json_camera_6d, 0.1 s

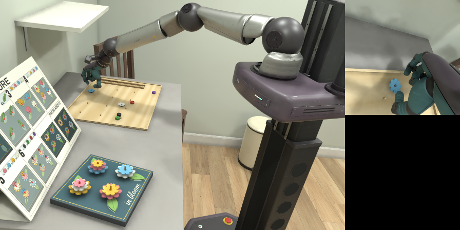R -365 -129 1360, -11 87 48, -80 -36 48, 22, tips 17 21 107, 17 73 108, 6 44 74, -10 40 66, -21 39 59. Base. Camera 1429, 11 -87 -48
{"arm": {"position": [-0.365, -0.129, 1.360], "rotation": [-0.594, 0.326, -0.736, -0.797, -0.362, 0.483], "gripper": 0.022, "thumb": [0.017, 0.021, 0.107], "index": [0.017, 0.073, 0.108], "middle": [0.006, 0.044, 0.074], "ring": [-0.010, 0.040, 0.066], "little": [-0.021, 0.039, 0.059]}, "base": [0.000, 0.000, 0.000]}

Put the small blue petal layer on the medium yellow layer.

{"arm": {"position": [-0.367, -0.119, 1.366], "rotation": [-0.595, 0.324, -0.736, -0.796, -0.362, 0.485], "gripper": 0.022, "thumb": [0.017, 0.020, 0.107], "index": [0.016, 0.073, 0.108], "middle": [0.006, 0.043, 0.074], "ring": [-0.010, 0.040, 0.066], "little": [-0.021, 0.039, 0.059]}, "base": [0.000, 0.000, 0.000]}
